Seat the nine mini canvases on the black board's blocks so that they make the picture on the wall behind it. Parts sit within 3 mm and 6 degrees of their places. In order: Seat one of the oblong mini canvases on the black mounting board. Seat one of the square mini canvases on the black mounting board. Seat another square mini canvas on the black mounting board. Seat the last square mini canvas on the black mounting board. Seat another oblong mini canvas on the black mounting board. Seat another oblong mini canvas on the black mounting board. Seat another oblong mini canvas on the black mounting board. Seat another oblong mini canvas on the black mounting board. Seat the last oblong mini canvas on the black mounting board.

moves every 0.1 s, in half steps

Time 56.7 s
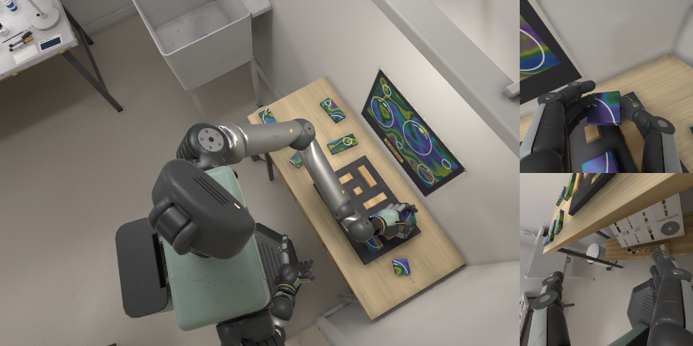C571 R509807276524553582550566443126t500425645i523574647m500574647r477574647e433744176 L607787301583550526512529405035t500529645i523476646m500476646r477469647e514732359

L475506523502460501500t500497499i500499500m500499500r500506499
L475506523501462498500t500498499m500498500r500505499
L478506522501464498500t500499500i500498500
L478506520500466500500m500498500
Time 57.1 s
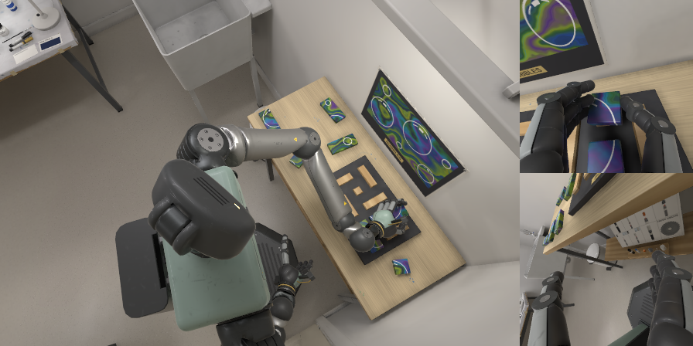C571 R509807276524553582550566443126t500425645i523574647m500574647r477574647e433744176 L602788306572550548538529412038t500530645i523474646m500474646r477469647e517732351

L482504515502474501500
L489502509502484501500
L494500506500490500500
hold
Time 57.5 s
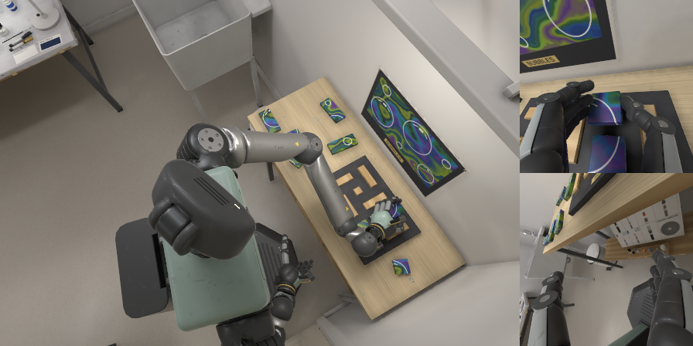C571 R509807276524553582550566443126t500425645i523574647m500574647r477574647e433744176 L600789308567550555547530417040t500530645i523474646m500473646r477469647e519732347

L497498503500498500500t500497499
hold
Lt500496499
Lm500501500
Lt500496499i500501500r500505499
L498500499501502498500
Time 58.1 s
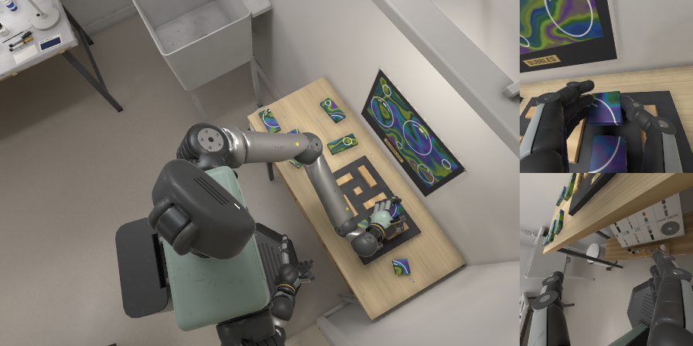C571 R509807276524553582550566443126t500425645i523574647m500574647r477574647e433744176 L600789309566550556548530417039t500530645i523474646m500473646r477469647e519732347

L501506498501506498500
L501512498501506498500t500498500r500503500
L500518500503506499500t500501500i500499500r500501500
L498518499m500499500r500499500
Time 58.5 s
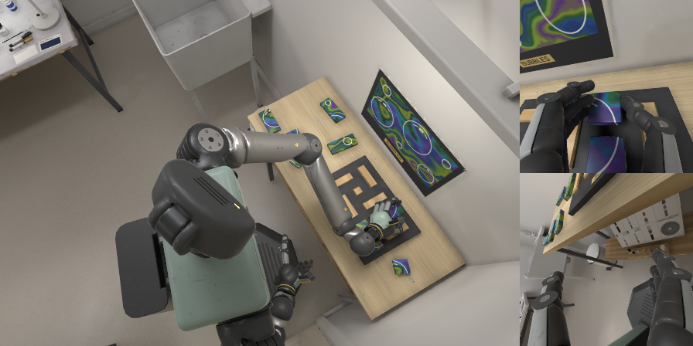C571 R509807276524553582550566443126t500425645i523574647m500574647r477574647e433744176 L600793308569548554545530416039t500531645i523474646m500474646r477469647e518733347

L498518499501502498500t500501500i500498500m500498500
L498514499t500501500i500498500r500499500
L498510499t500502500i500498500m500498500r500499500
L497504501t500505500i500494500m500494500r500495500
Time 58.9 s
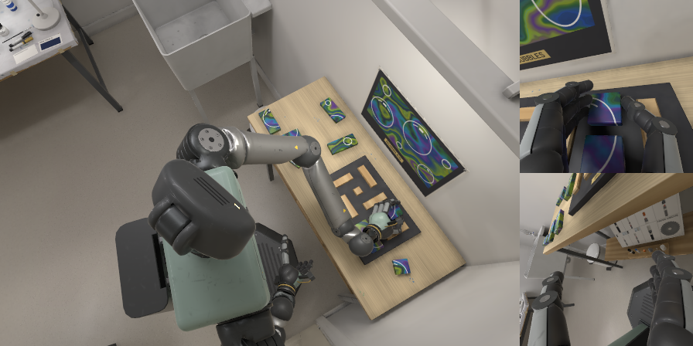C571 R509807276524553582550566443126t500425645i523574647m500574647r477574647e433744176 L601796308569548554544530416043t500532645i523472646m500471646r477467647e517734345

L497500501i500494500m500494500
Li500495500r500497500
Lr500500499
Lr500502500
L498490499m500499500
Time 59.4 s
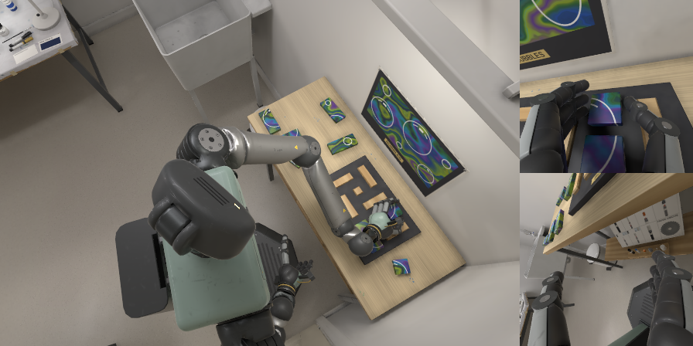C571 R509807276524553582550566443126t500425645i523574647m500574647r477574647e433744176 L601796308569548554544530416052t500536645i523466646m500466646r477464646e517734345

L498474499r500501500
L498462487500506500500t500502500i500497500m500498500r500499500
L497460461499514502500
L497466435499522502500
